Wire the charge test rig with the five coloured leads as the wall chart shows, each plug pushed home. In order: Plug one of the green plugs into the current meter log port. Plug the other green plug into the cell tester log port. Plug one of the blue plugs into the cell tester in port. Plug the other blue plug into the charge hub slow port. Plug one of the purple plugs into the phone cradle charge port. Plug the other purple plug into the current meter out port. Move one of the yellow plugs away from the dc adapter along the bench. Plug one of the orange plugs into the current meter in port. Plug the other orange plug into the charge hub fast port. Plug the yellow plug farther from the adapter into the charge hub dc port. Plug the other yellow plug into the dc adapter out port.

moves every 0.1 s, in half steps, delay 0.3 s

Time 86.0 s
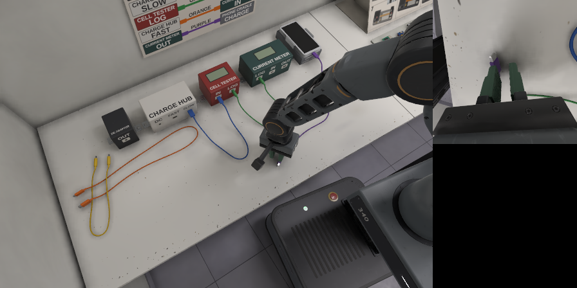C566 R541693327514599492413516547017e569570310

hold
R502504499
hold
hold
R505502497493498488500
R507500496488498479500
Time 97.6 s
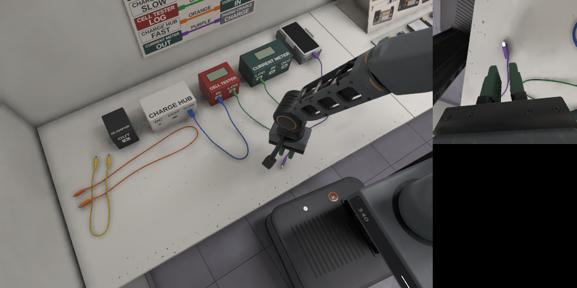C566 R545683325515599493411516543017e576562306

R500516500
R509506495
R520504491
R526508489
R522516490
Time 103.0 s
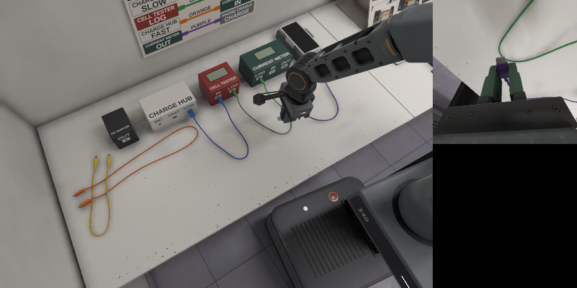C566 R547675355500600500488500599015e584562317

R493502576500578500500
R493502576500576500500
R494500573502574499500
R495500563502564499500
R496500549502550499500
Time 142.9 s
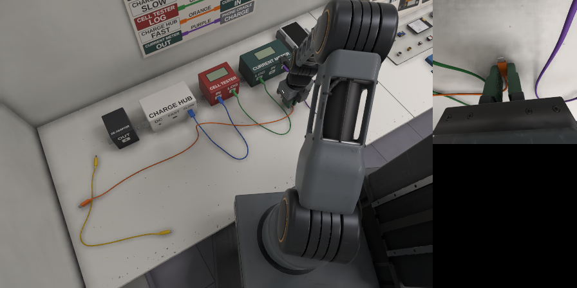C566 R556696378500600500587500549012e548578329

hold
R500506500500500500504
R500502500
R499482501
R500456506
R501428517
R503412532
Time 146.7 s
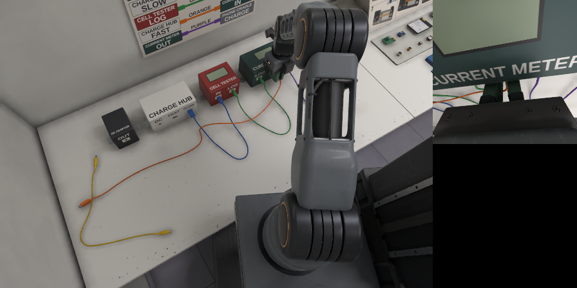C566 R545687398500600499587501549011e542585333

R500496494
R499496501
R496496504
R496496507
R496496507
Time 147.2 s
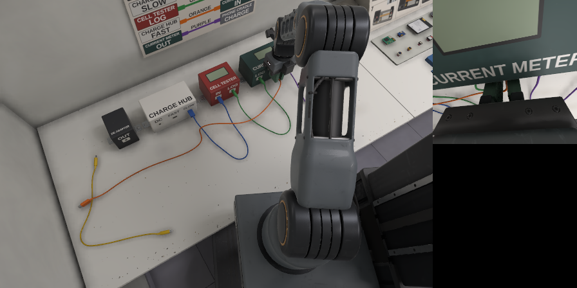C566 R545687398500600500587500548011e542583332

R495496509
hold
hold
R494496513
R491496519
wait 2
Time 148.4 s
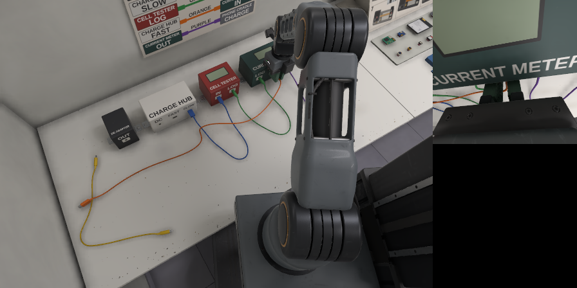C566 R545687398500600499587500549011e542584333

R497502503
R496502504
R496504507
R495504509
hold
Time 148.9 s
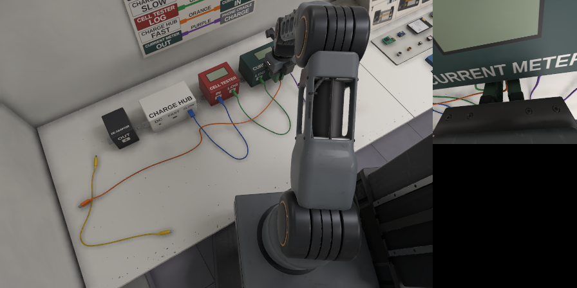C566 R545687398500600500587500549011e542584333

hold
R494504513
R490504518
R491504519
R491504519
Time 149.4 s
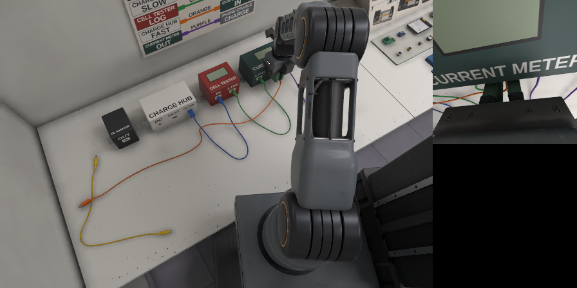C566 R545687398500600499587500549011e542584333

hold
R488504519
R491504516
R497504503
R505504491
R509504481
R511502475
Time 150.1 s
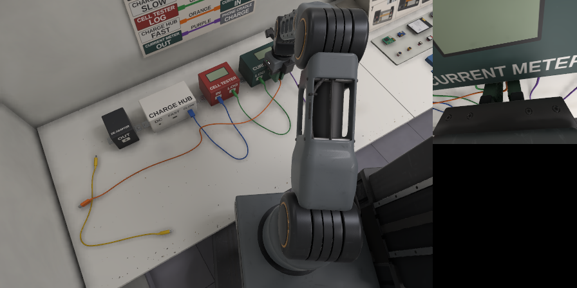C566 R545687398500600499587500549011e542585333

R510502477
R505502491
hold
hold
R512492481
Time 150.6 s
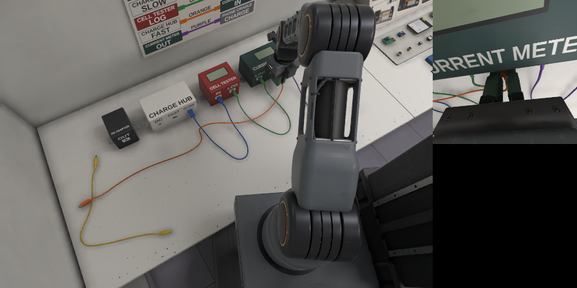C566 R546687394500600500587500549011e543582331

R522488461
R532494437
R538508427
R532524443
R517534469
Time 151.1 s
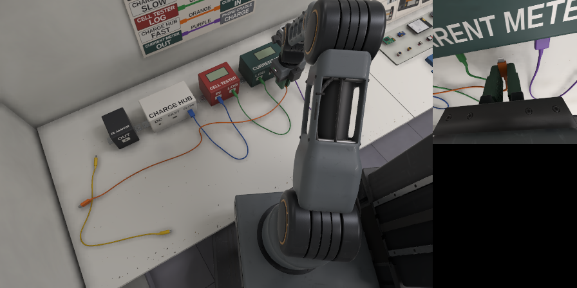C566 R550686389500600501587500549011e544578329

R505538488
R501534496
R500520500
R500506500
hold
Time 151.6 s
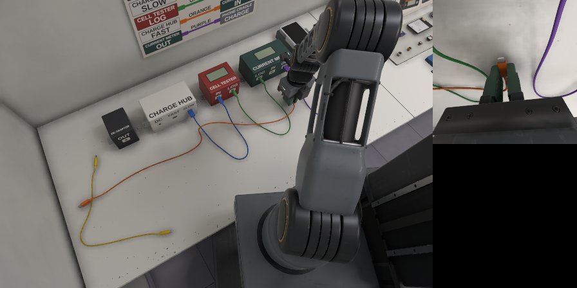C566 R556694378500600500587500549011e548576327

hold
R500500500500500500513
hold
hold
hold
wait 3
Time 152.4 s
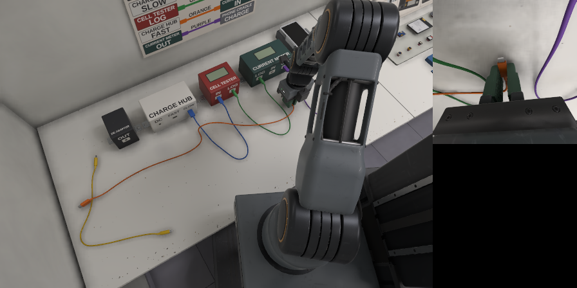C566 R556696378500600500587500549013e548578328

hold
R500478500
R500452500
R500428500499500501500
R497418500495500506489
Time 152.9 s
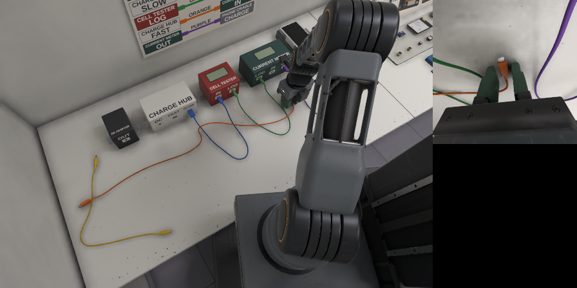C566 R556695378500600500587500549024e548578328

R494432497487500521500
R490456493479500535500
R488478492477500544500
R487492494478500542500
R493498496486500525500
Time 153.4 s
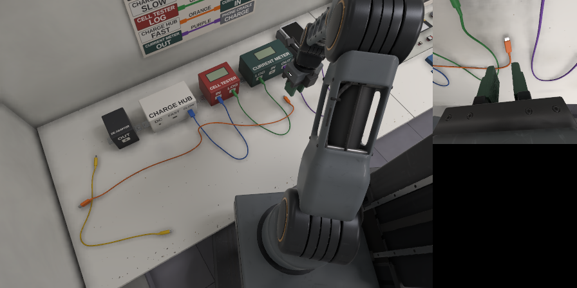C566 R555677377489599494587512548019e548569321

R499500499495500509500
hold
hold
hold
hold
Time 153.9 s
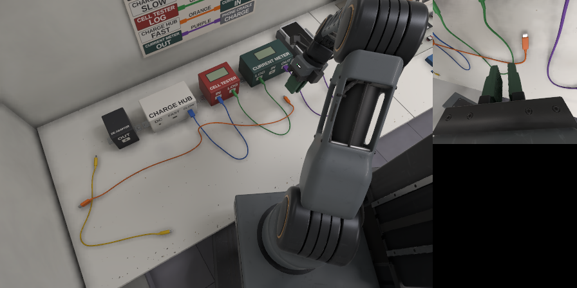C566 R553675376466592481580539545013e554573324

R503518503501500496504
R506538505504500493500
R510560506505500491500
R512570508507500490500
R510562507507500490500
R504548504505500491500
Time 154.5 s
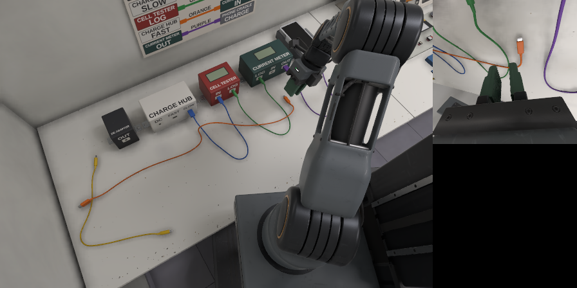C566 R554681377469594483582535546017e554575326

R500534500
R499524499
R499512499
hold
hold
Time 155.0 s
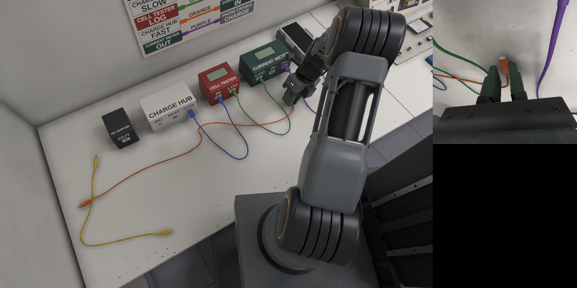C566 R555695378476596486584528547017e555583331

R499504499500500500497
hold
hold
R499504499497500500496
hold
R497502500499500501497
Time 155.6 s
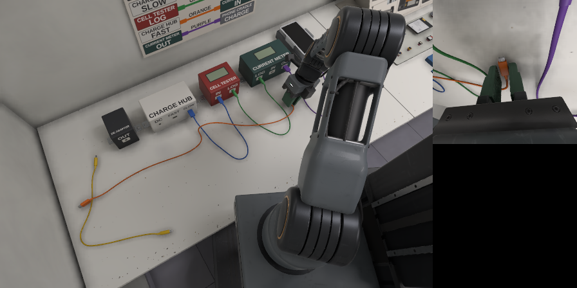C566 R556695378476596487584527547014e555584331

hold
hold
R499504499500498497496
R497506497508498485509
R494508497514500475500
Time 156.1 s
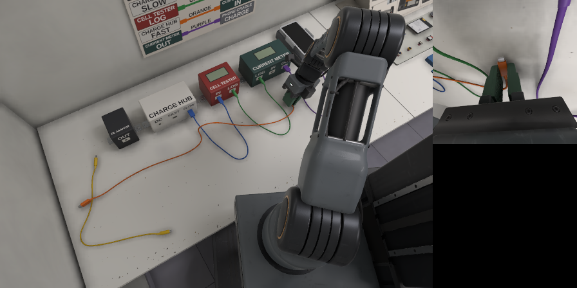C566 R556695378476596487584528547012e555584331

R494510497517500469500
R496512496515500471500
R497510497508500483500
hold
R499504499500498500500
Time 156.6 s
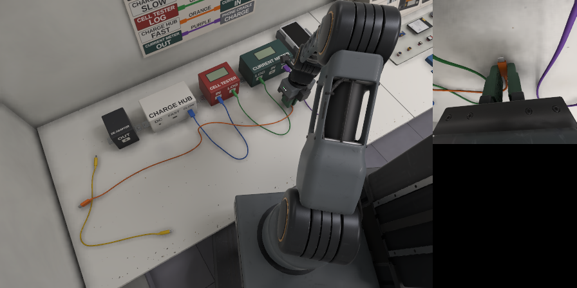C566 R555696378495600498587505549013e550580329

hold
hold
hold
R499504499500500500504
hold
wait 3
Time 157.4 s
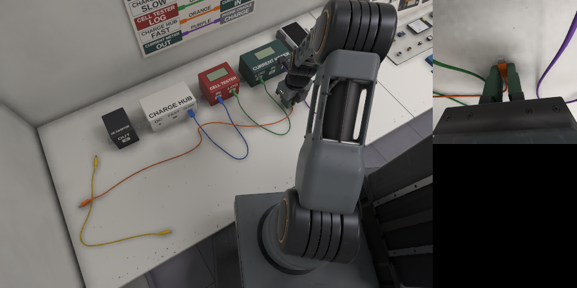C566 R555697378500600501587500550012e548578329

hold
R499492499
R499472501
R501442511
R504416522499502499500
R507416544
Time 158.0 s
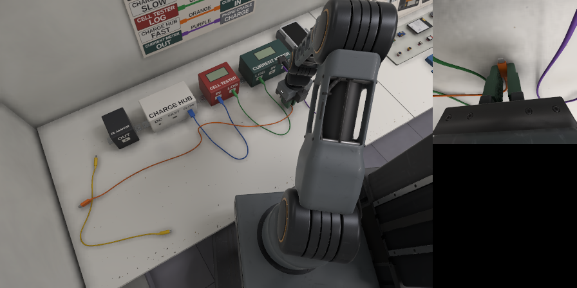C566 R555695378500600500587500550012e548578329

R509436567
R511464574
R510486560
R506498538
hold
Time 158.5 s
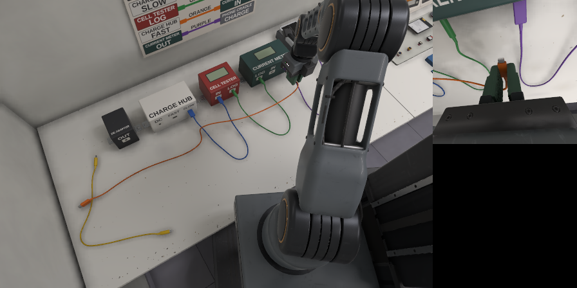C566 R556676390501600500587500549012e547572324

R500500503
hold
hold
R489510498500500500490
R474522496
R461534495
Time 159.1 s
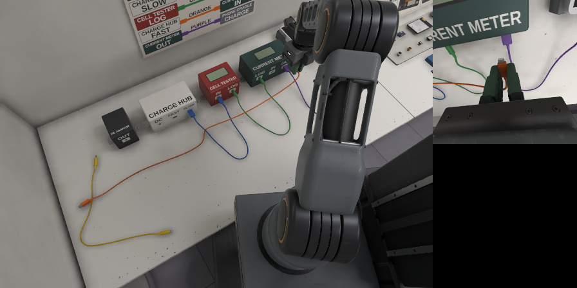C566 R557675396501600500587500549012e548577328

R457538497
R464536498
R476530500
R485522502
R489510506
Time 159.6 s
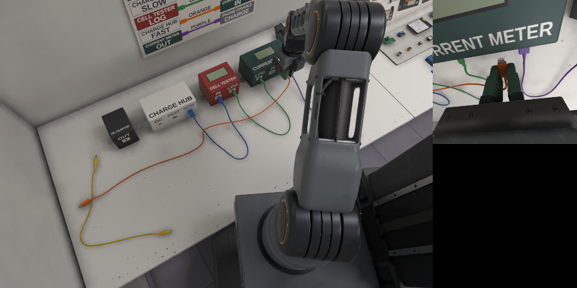C566 R550682396501600500587500549011e544580330

R492504509
R494502510
R492500512501500501500
R491500516
hold
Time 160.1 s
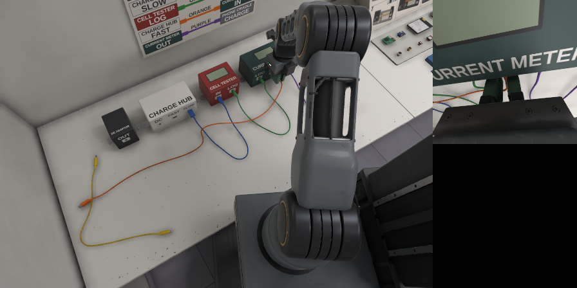C566 R546687397501600499587500549011e542583332

hold
hold
hold
R494500513
R491500516
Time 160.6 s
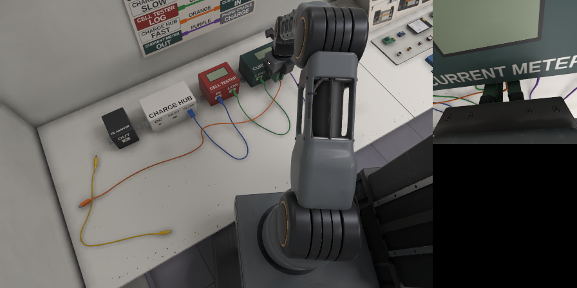C566 R545687398500600499587500549011e542584333

R491500519
hold
hold
R496500507
R501500499
R503498497
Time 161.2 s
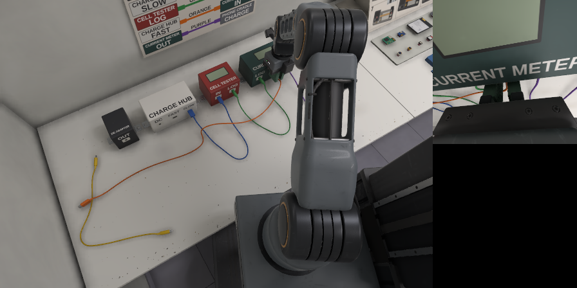C566 R545687398500600498587501549011e542585334

R501498496500500500512
hold
R500498497
hold
hold
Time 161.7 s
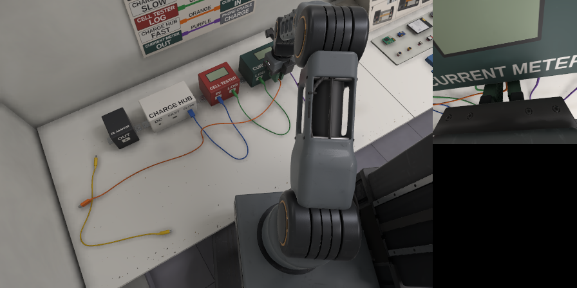C566 R545687398500600500587500549011e542584333

hold
hold
hold
R500500500500500500477
hold
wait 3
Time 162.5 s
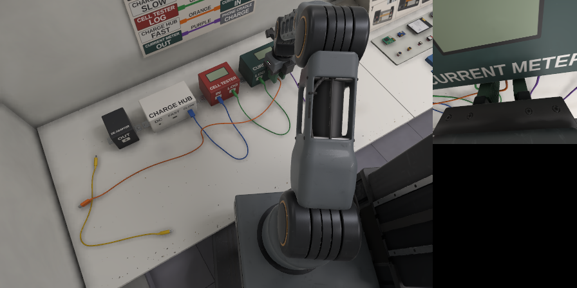C566 R545687398500600500587500549023e542583333

hold
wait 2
R497500503
R495500509
R494500513
R491500516
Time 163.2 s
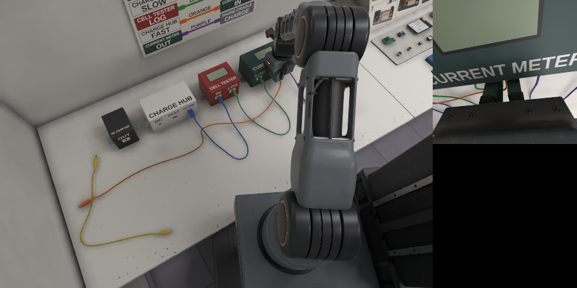C566 R545687398500600500587500549011e542583333

R491500519
hold
R491502519
hold
R491502516
R499502504
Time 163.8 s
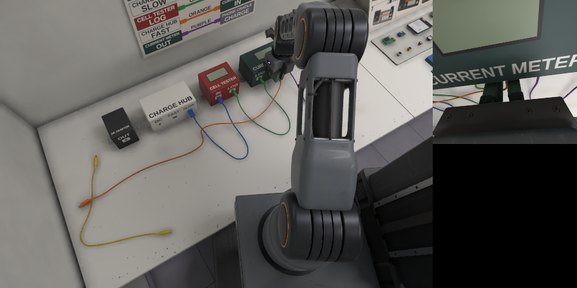C566 R545687398501600498587501549011e542585333

R504500493
R506498490
R504496490
R501496496
R497496503
R497496506
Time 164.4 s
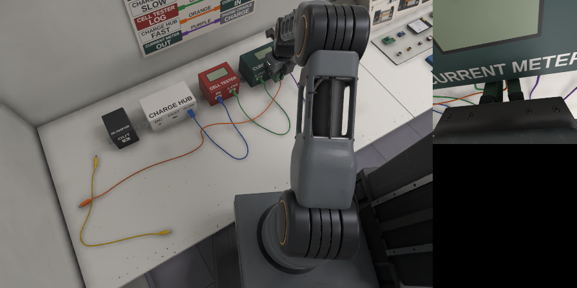C566 R545687397500600501587499549011e542583332

R496496507
hold
R495496509
hold
hold
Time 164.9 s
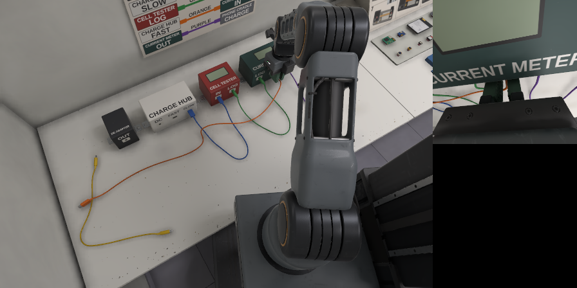C566 R545687397501600499587500549011e542584333

R501496501
R505498494
R505500491
R504504493
R500504497
R497504503
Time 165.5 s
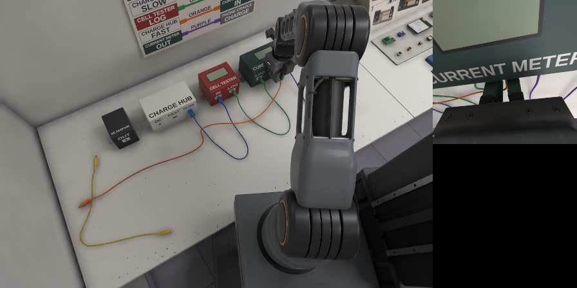C566 R545687397500600500587500549011e542583332

R496504504
R496504507
hold
hold
R501504499
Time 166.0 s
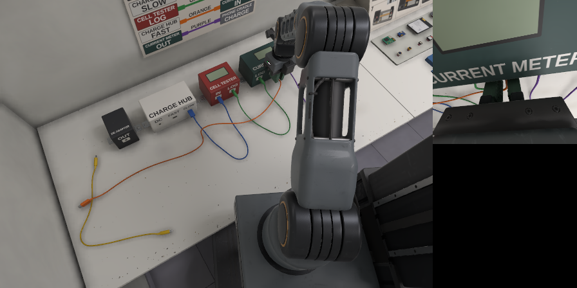C566 R545687397500600500587500549011e542584333

R506504490
R510504482
R513504477
R510502480
hold
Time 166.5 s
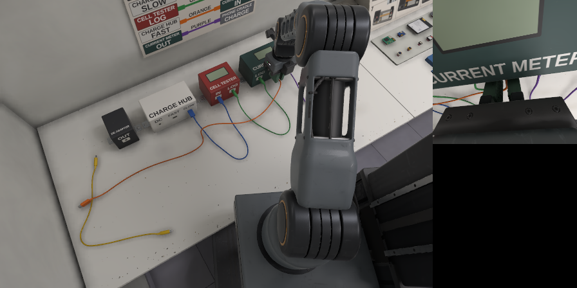C566 R545687397500600501587499549011e542582332

hold
R497498503
R495498509
R496498507
R497500503
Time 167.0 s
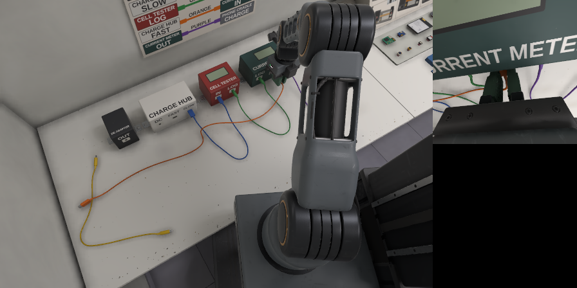C566 R547687394500600500587500549011e543582331

R497500506
R494500510
R492500512
R492500515
hold
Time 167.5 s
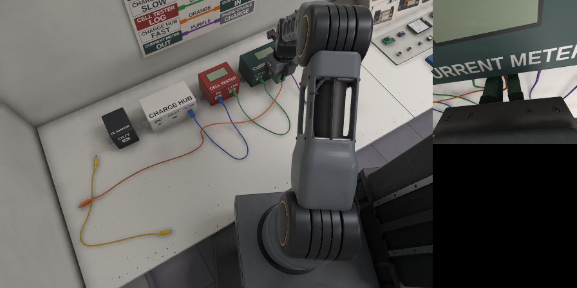C566 R546687396500600500587500549011e542583332

R494500513
hold
hold
R492500515
R492500515
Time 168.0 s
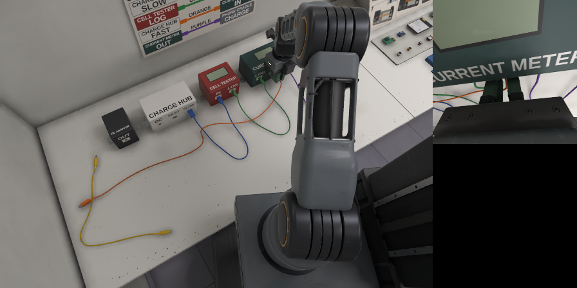C566 R545687397501600498587500549011e542584333

R494500513
hold
hold
R492500515
R491500516
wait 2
R496502507
R501500499
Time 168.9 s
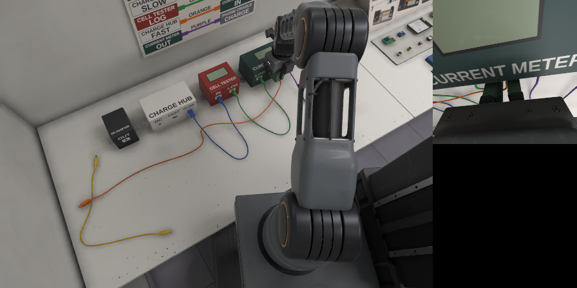C566 R545687398501600498587500549011e542585333

hold
R500500497500500500512
R500500497
hold
R501500499
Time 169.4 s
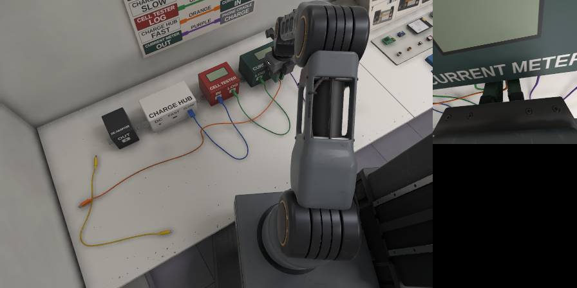C566 R545687398500600500587500549011e542583333

hold
hold
hold
R499478501
R494454497500498500491
R476442482500492500500
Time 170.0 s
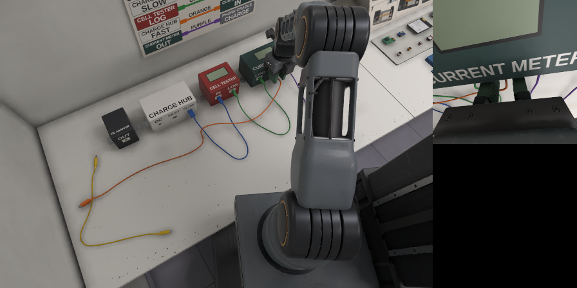C566 R545687397500600500587500549023e542583333

R454446464500484500500
R432466450500476500500
R419488441499472501500
R414500437499472501500
R416500438500472500500
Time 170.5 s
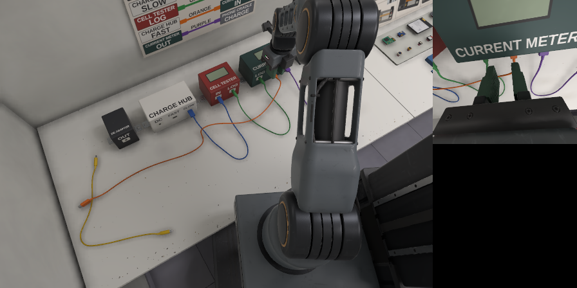C566 R540676393500600500584500554020e539574327

R417500437500470500500
R414500437499470501500
R416500438499470501500
R417500437500470500500
R416498438500472500500
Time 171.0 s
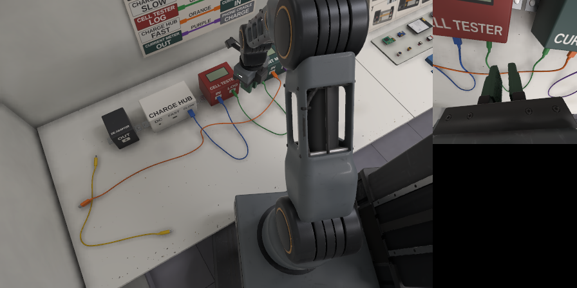C566 R517675376501600500566499575014e528565318

R414498437499472501500
R414500437499472501500
R416500438499470501500
R416500438499470501500
R416500438500470500500
